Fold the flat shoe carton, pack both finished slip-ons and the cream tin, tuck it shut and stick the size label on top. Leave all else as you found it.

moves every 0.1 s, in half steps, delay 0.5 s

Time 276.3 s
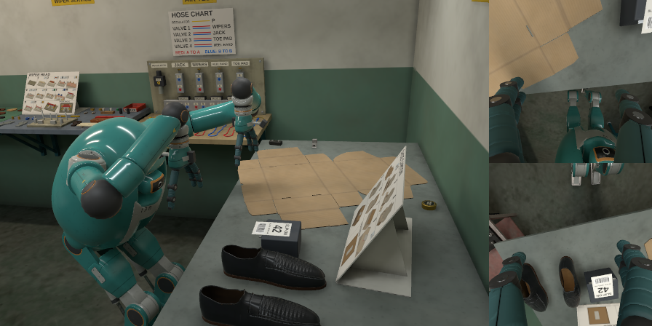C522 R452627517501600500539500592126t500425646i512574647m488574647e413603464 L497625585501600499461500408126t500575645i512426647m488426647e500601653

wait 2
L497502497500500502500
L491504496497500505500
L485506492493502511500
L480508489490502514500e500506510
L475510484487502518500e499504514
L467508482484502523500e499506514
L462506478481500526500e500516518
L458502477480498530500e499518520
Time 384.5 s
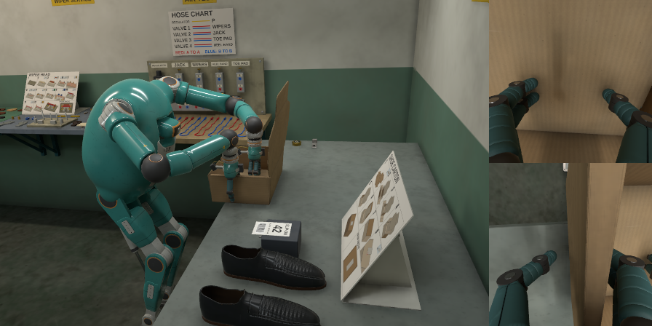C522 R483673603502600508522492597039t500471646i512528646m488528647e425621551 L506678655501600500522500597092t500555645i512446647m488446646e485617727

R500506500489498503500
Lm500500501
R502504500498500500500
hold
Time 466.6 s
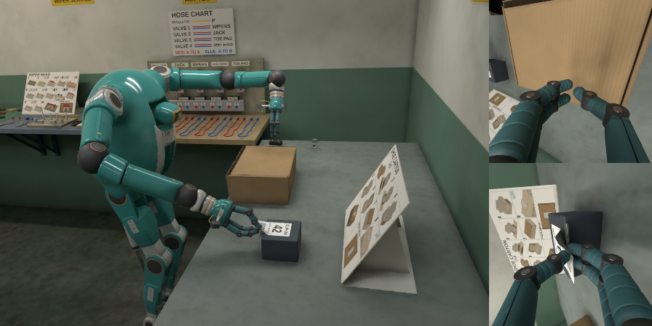C522 R502662521589542481459591509000t500492645i512504645m488505647e385602532 L528631661492591460518540590000t500511646i512496647m488494647e479587736

R493458504t500507497m500494497 Lt500491496i500507497m500507497
R493450502t500505498i500496498m500497498
R494430501m500498499
R492418500i500495498
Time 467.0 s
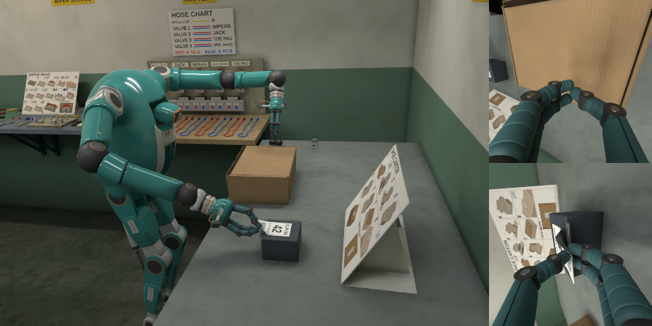C522 R502661521589542481459591509000t500492645i512504645m488505647e384601531 L528631661492591460518540590000t500508645i512497646m488497646e479587736

R489410502
R497428528
R511460575
R521482608
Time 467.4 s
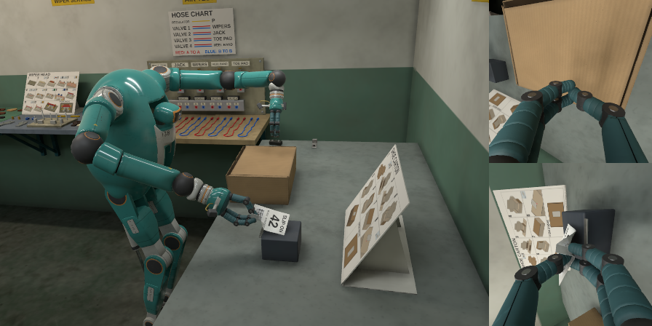C522 R500651522589542481459591509000t500493644i512505645m488502646e383593530 L528631661492591460518540590000t500505644i512498645m488498646e479587736

R523486619500498500500
R521486616
R522486614
R523486615498498500500
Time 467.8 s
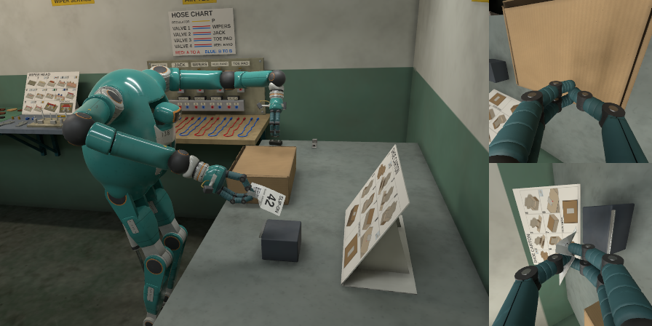C522 R499634527589542481459591509000t500493644i512505645m488503646e380578529 L528631661492591460518540590000t500505644i512498646m488498646e479587736

R523486617
R519488616
R513490616
R508496619e581528547
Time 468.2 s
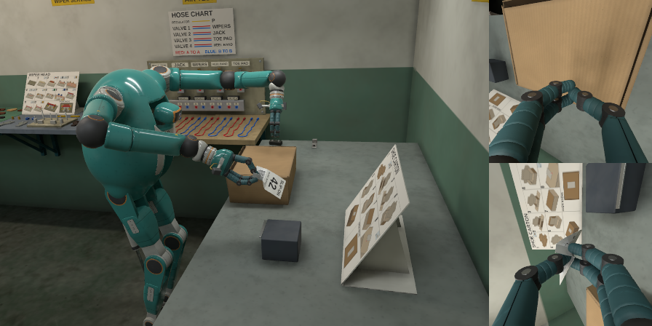C522 R505630556589542481459591509000t500493644i512505645m488503646e392583531 L528631661492591460518540590000t500505644i512498646m488498646e479587736

R502500618e581528555
R496502616500498500500e577534562
R492510617500498502500
R490508617
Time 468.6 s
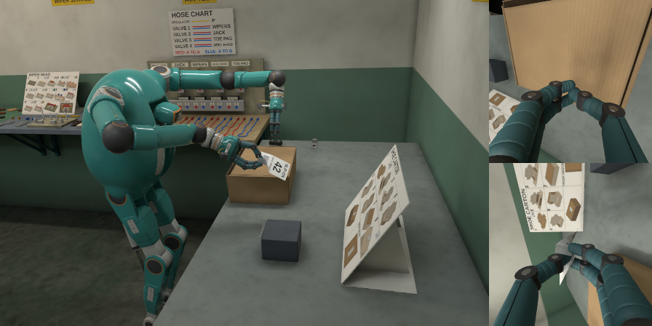C522 R509628578589542482459591509000t500493644i512505645m488503646e404588535 L528631661492591460518540590000t500505644i512498646m488498646e479587736

R490506617
R489508613
R491506605i500494497
R492506584498500500500
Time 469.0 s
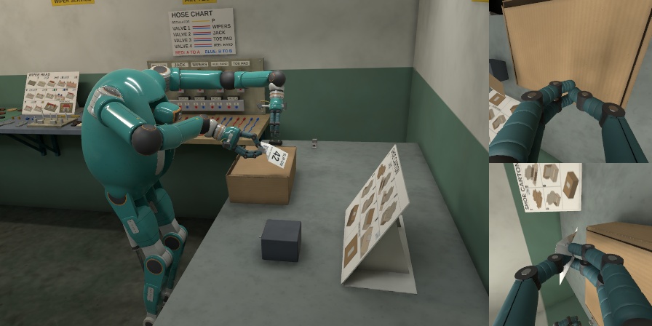C522 R509629605589542482459591509000t500493644i512505645m488503646e422595547 L528632661492591460518540590000t500505644i512498646m488498646e479587736

R494504560
R498502534
hold
R500500502
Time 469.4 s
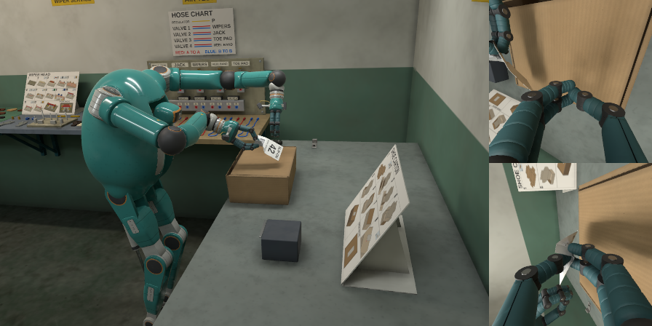C522 R507630633589542482459591509000t500493644i512504645m488503646e440604570 L528631661492591460518540590000t500505644i512498646m488498646e479587736

R500500500
hold
R500508500
R500522500
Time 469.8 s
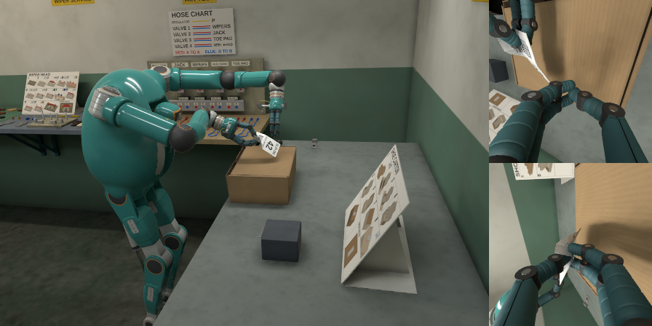C522 R506631642589542482459591508000t500493644i512504645m488503646e444606578 L528631661492591460518540590000t500505644i512498646m488498646e479587736

R500534500
R500538500
R500536500 L498504489
R500536500 L496510472
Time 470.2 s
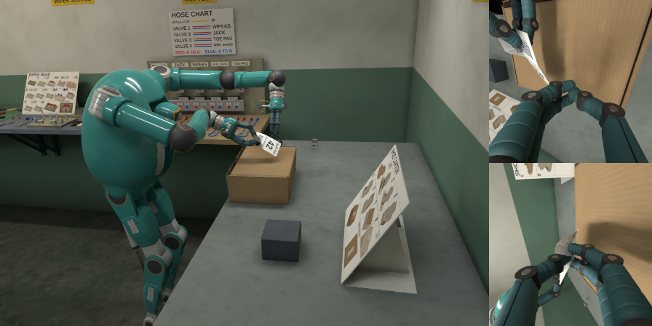C522 R506631642589542482459591508000t500493644i512504645m488503646e444606579 L528631661492591460518540590000t500505644i512498646m488498646e479587736

R500536500 L491520451
R500532498 L488526429
R498522500502500500500 L488530423e502508443
R498510500 L488532431e499508446
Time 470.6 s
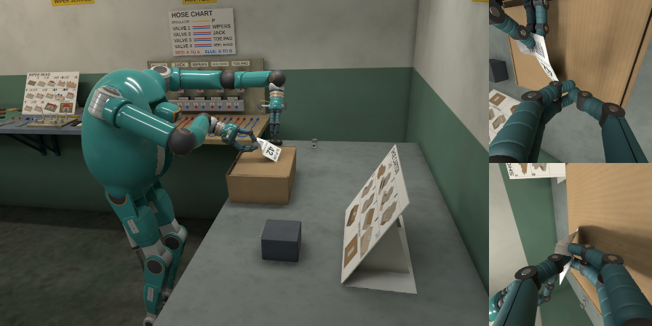C522 R507638642589542482459591508000t500493644i512504645m488503646e442609579 L528631661492591460518540590000t500505644i512498646m488498646e479587736

R500502500 L491532453e497512460
L496530474
L498532489
L499532496
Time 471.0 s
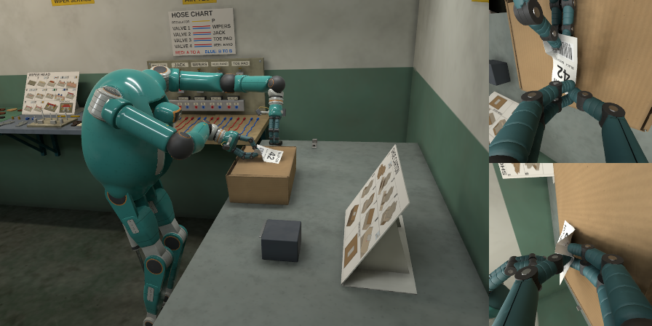C522 R507646642589542482459591508000t500493644i512504645m488503646e441613579 L526636649492591460518540590000t500505644i512498646m488498646e480589728

Rt500504499m500498500 L500532498
L500530500
L500522502
Rm500495498 L500514502
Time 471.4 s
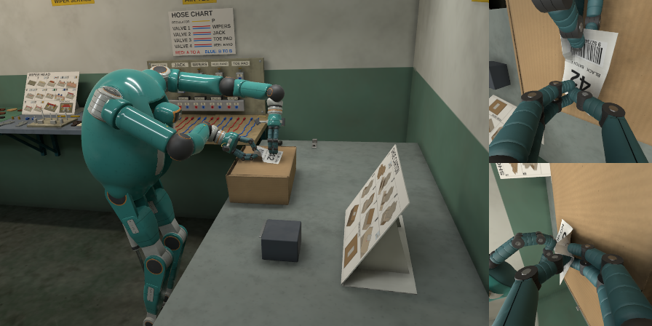C522 R506646642589542482459591509000t500493644i512504645m488503646e441613579 L525644640492592461518540590000t500505644i512498646m488498646e479593719

hold
Rt500505498m500494497
hold
Rt500506498m500493497
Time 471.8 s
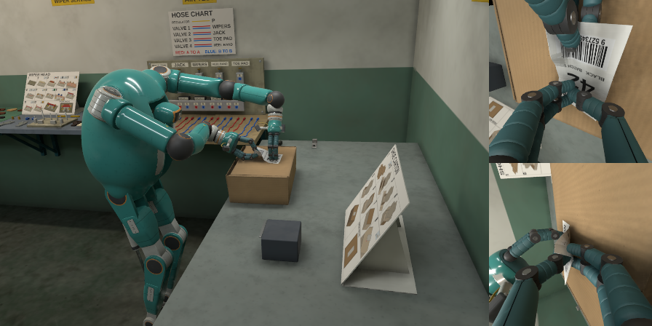C522 R506646642589542482459591509000t500493645i512503644m488505647e441613579 L525649639492591460519541590000t500504643i512498646m488498646e479595718

Rt500507497i500495498m500492496
Rt500503498i500498499m500496498
R498498501t500499500i500500499m500500501
Rt500498500i500502500m500502500
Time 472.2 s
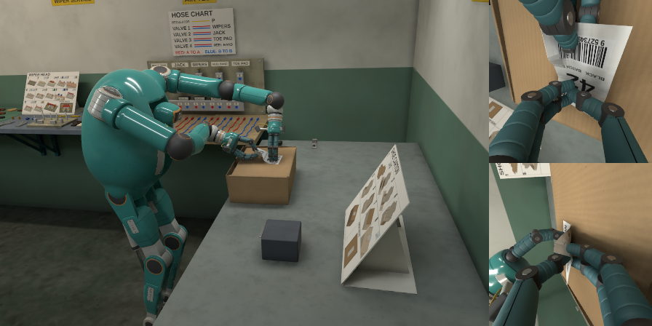C522 R506646642589542482459591509000t500493645i512502644m488505647e441613579 L525650639492591460518541590000t500503643i512498646m488498646e479596718

R500498500t500497500i500503500m500503500
R494500501t500496500i500504500m500504499
R479500503t500492500i500510501m500511499
R466500506t500492500i500514502m500512498
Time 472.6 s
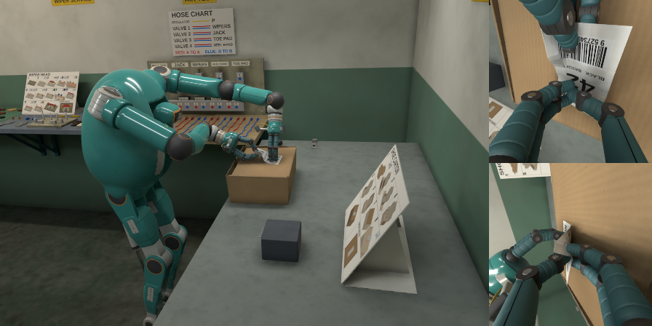C522 R506646642589542482459591509000t500493645i512502644m488505647e441613579 L525650639492591460518540590000t500503643i512498646m488498646e479596718

R461498507i500513502m500510497
R463494491500500502500t500495500i500510501m500506498
R470486464501500506500i500503501m500501500
R477478433505502514500t500495501i500504501m500502501
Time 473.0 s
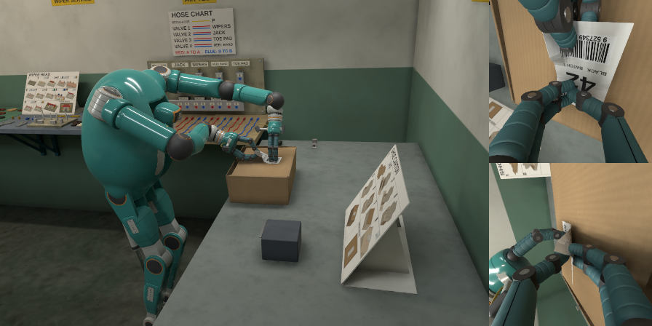C522 R505646642589542482459591509002t500489645i512506644m488510648e441614579 L525650639492591460518540590000t500504643i512498646m488498646e479596718

R483472407508506518500t500496500i500502500
R494472391515512524500t500494500i500504500m500504500 L500494500
R508476385522518528500 L500476500
R516478383524522528500t500494500i500505500m500506500 L483468504
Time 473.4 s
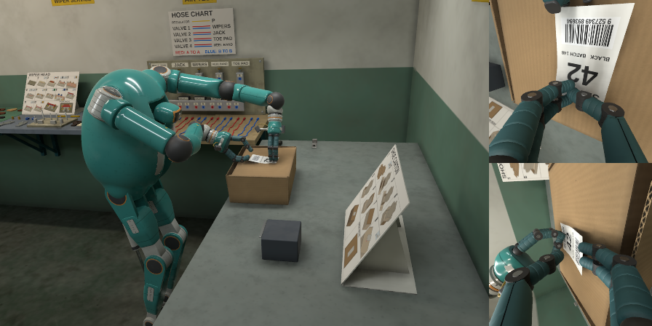C522 R497645641588543482458590509022t500481645i512520646m488521646e440615578 L525650639492591460518540590000t500504643i512498646m488498646e479596718

R518478383526522529500i500504500 L452480511
R519480381525522531500t500494500i500506500m500506500 L448502512
R519480381525522531500 L472518506e498508524
R518482385526522529500t500495500i500506500m500505500 L492528500500500502500e499508506
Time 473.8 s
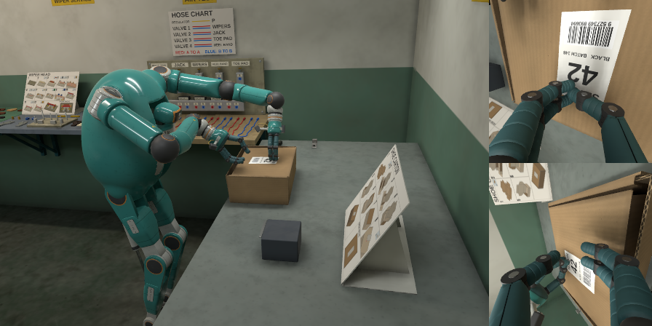C522 R494640620579558482445581520030t500476645i512523647m488523647e432608561 L525649639492592461518540590000t500504644i512498646m488498646e479596718

R518484393524522527500i500504500 L500526498e496512499
R515486413520518521500t500497500i500504500m500504500 L500518500e497510497
R511488439513512515500i500502500
R504496466508506508500 L500496502
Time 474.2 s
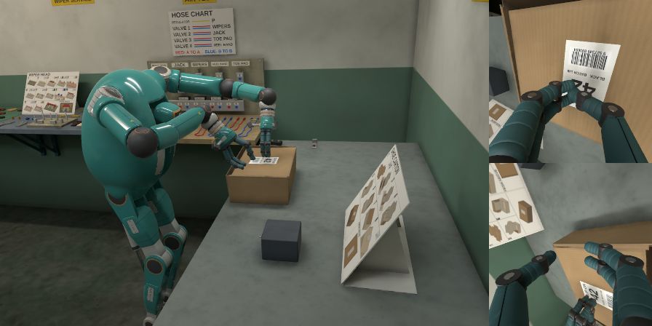C522 R498635594561577483435561544042t500470645i512529647m488529647e419596544 L517646641493592461518540590000t500504644i512498646m488498646e479595726

R503498486503502503500 L502478500
R501500496 L485470503
L451478509
L448500512
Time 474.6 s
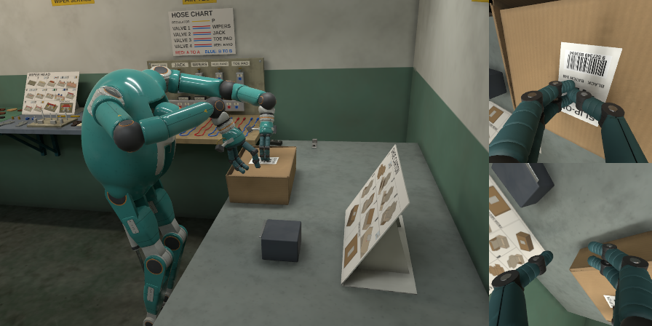C522 R500632572544589490433540563051t500466645i512534647m488533647e412589539 L516650641492591460518541590000t500504643i512498646m488498646e479597726

L473518508
L493528502
L500526498
L500518498
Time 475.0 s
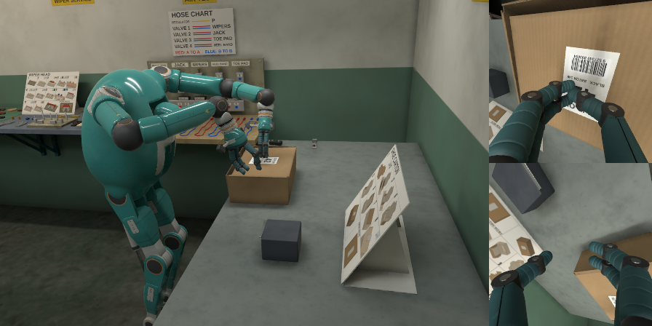C522 R501632569542590492433537565052t500465645i512534647m488534646e411588538 L514646641492591460518540590000t500504644i512498646m488498646e479595728

hold
hold
hold
hold
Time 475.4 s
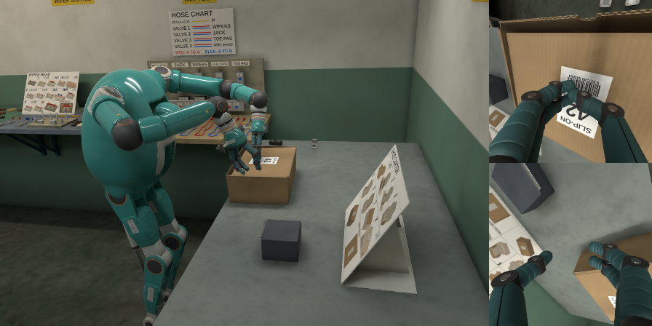C522 R500632569542590492433537565052t500465645i512534647m488534646e411588538 L508650643492591460518540590000t500504644i512498646m488498646e478598733

L500504500
hold
L498492500
L499472498
